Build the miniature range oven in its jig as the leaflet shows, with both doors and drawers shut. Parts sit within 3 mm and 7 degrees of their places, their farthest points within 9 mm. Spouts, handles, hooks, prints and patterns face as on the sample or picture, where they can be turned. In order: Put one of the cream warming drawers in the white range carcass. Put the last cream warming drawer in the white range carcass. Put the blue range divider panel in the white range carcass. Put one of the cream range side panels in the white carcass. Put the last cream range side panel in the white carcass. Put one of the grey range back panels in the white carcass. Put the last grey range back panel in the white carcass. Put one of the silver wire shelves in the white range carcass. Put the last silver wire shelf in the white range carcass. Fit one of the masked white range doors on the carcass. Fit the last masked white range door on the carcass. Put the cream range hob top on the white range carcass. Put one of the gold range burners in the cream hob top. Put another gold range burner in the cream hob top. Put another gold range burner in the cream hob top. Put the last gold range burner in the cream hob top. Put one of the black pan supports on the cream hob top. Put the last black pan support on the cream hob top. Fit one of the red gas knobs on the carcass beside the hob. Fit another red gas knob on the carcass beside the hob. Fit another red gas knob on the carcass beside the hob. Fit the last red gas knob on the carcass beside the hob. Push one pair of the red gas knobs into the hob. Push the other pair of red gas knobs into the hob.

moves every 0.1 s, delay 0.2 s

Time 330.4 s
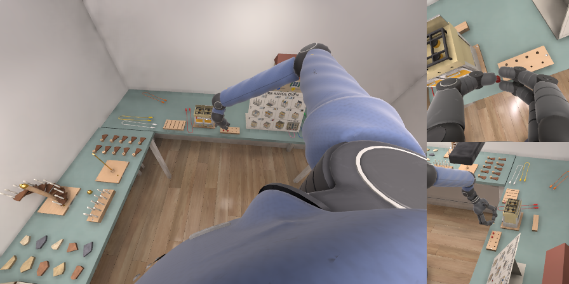C553 R507707449511578561586523455003t500486659i515510659m485513661e585568391

R474495500518499495500
R474496500519498495500
R474496500519498495500
R474497500519498495500
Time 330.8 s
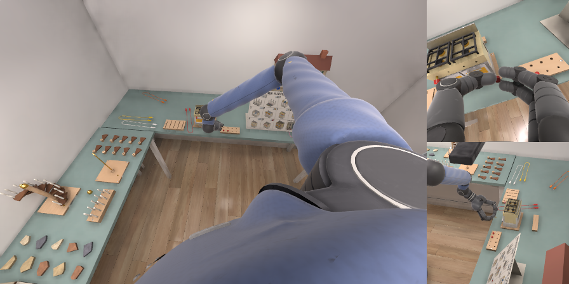C553 R497705450514561578588527462003t500486659i515510659m485513661e573574393

R475497501518497495500
R475497502518497495500
R475497503519497496500
R477498503518497496500
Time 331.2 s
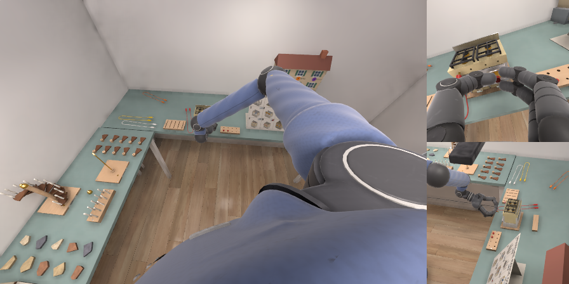C553 R485704452515535593592529475003t500486659i515510659m485513661e556591392

R479497504515497496500
R483498504512498497500
R487497506510498498500
R491498506508498499500
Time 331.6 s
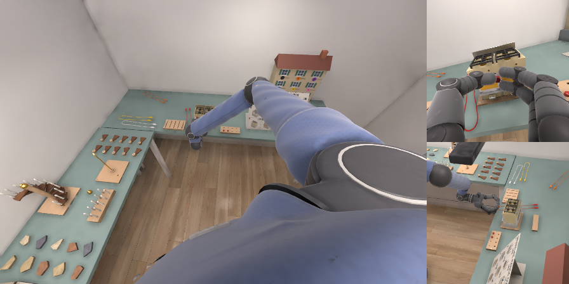C553 R476703455512512598594529484003t500486659i515510659m485513661e543599390

R493498505506499499500
R496498504504500499500
R497498502
R499498501501499500500
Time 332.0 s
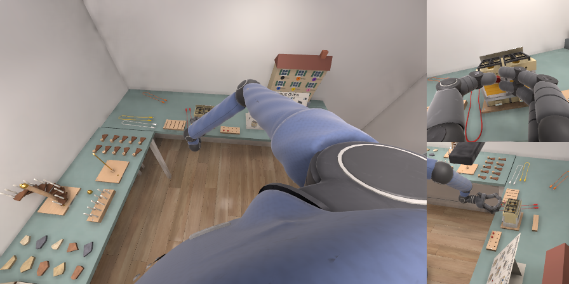C553 R474702458511503599595528489003t500486659i515510659m485513661e537600389

hold
hold
R499498498
hold
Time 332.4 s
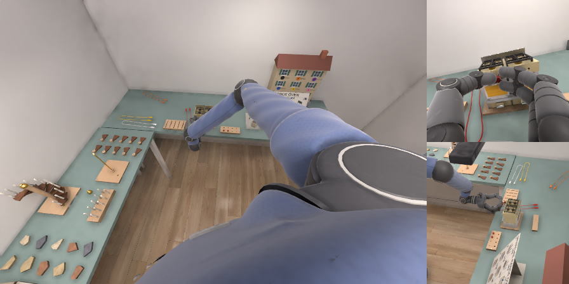C553 R473702459510502599595529490003t500486659i515510659m485513661e534600389

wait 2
R501499500500501500500
R501499501
R501499501500501500500
R501499501
hold
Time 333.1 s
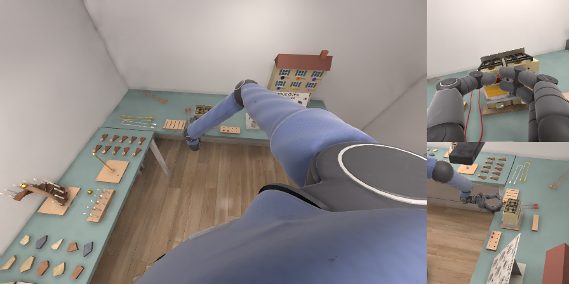C553 R473702459511502599595529489003t500486659i515510659m485513661e534600389

hold
hold
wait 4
R500498500
R500498501
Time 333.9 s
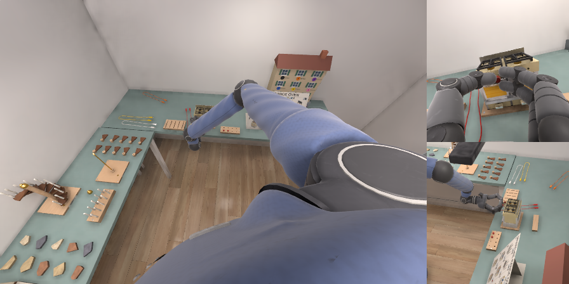C553 R474703460511502599595529488003t500486659i515510659m485513661e534600389

R500498501
hold
R500499499
hold
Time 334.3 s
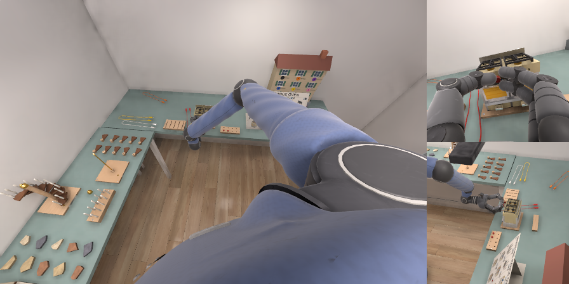C553 R474703461511502599595529488003t500486659i515510659m485513661e534600389

hold
hold
hold
R499498499m500496498
R499498500
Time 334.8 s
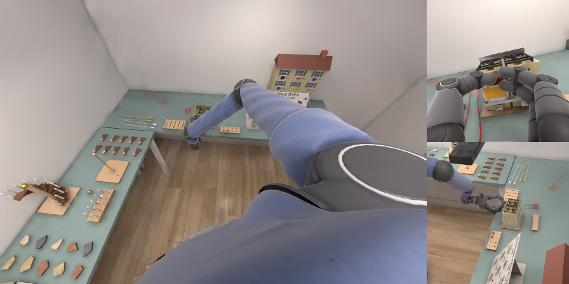C553 R474703461511502599595529488003t500486659i515510659m485513661e533600389

R500498500
R500498500
hold
Rt500501499m500497498
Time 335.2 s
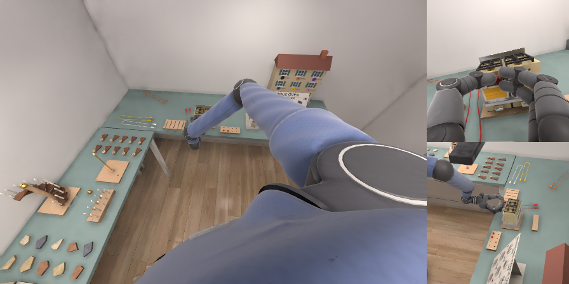C553 R474703462511502599595529488003t500486659i515510659m485513661e533599389

Rt500501500m500499500
Rt500499500i500501500m500501500
Rt500498500i500503500m500502500
R500498499t500496500i500504500m500504500
Rt500497500i500504500
Rm500502500
Rm500500499
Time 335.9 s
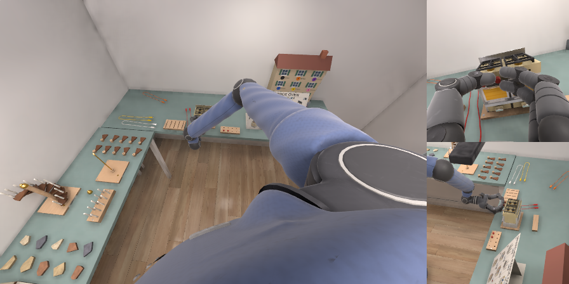C553 R474703462511502599595529488008t500484659i515512659m485515661e533599389

R499498497i500501501
R499498494i500501501
R499498492
R499499492
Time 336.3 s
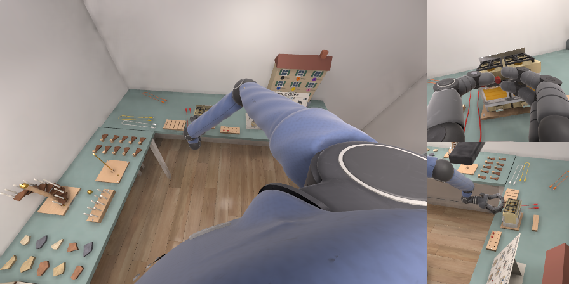C553 R474702461511502599595529488011t500482659i515515660m485516660e533600389

R499498493
R500498495
R500498497
hold
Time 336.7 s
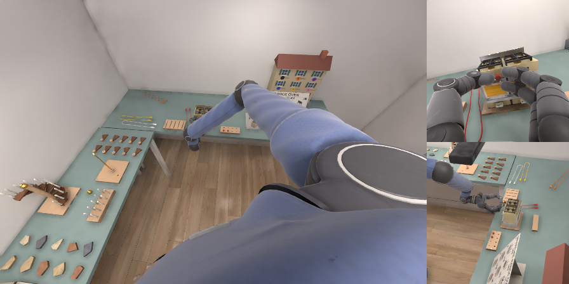C553 R473703459511502599595529488012t500482659i515515660m485516660e535601389

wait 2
R502497495498501500500t500501500m500499500
R505497491496501501500
R510497489492502502500
R514496489488502503500
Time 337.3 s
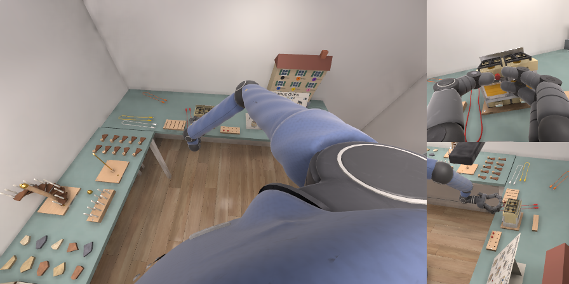C553 R474702458512504599595528487011t500482659i515515660m485516660e539601389

R518497490485503503500
R520498492484503504500
R520499494483503504500
R520499495483503504500
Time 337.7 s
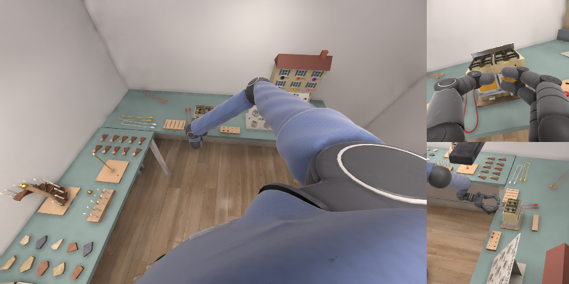C553 R479702454515520597593530480010t500483659i515515660m485515660e549598390

R520500496482503504500
R521500497482503504500
R521500497483503504500
R521501497483502505500
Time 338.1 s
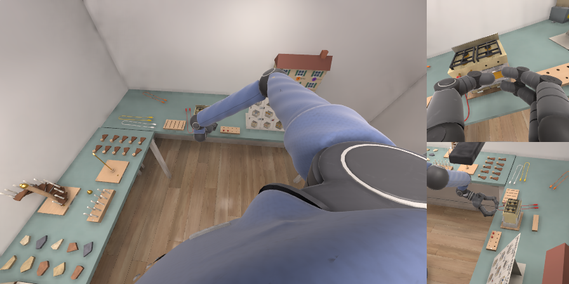C553 R490704452516548586590529467010t500483659i515516660m485515660e564585393

R521501498482502505500
R522502499482502504500
R522503499482501504500
R521503500482501505500
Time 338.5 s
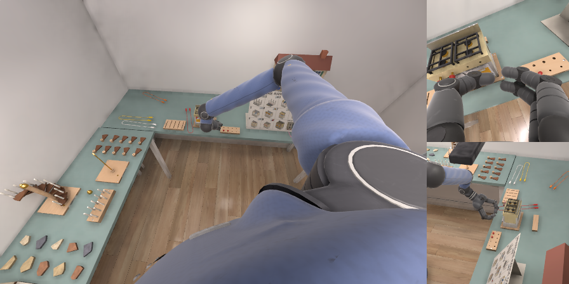C553 R499706451515569571587525457010t500483659i515516660m485515660e577575392

R522504499482500505500
R522504500482500504500
R522505501482500504500
R522507501482500504500
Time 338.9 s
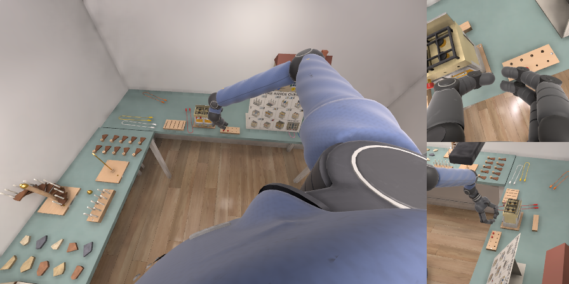C553 R508709450510586550585519451010t500483659i515516660m485515660e590570389

R522509501482499504500
R521510500483499503500e503499499
R520511500484499503500e497502501
R517511501486499502500e494507501
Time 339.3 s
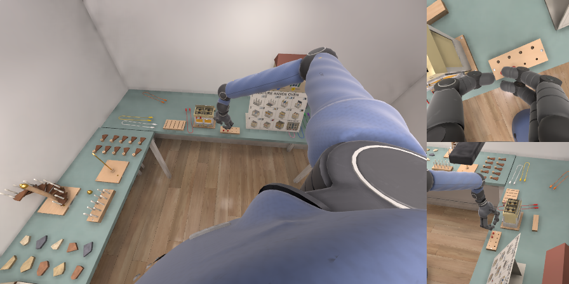C553 R517713450504597526585510448010t500483659i515516660m485515660e595569387

R514512500488500502500
R511512499491500501500
R509512499494500501500
R505510499496499500500
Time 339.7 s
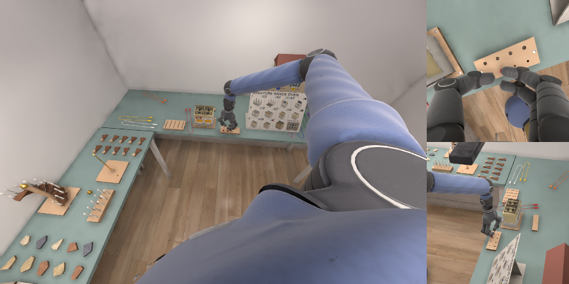C553 R524719450501600506585503447010t500483659i515516660m485515660e593572387

R503507499497499500500
R501504499
hold
R500500499
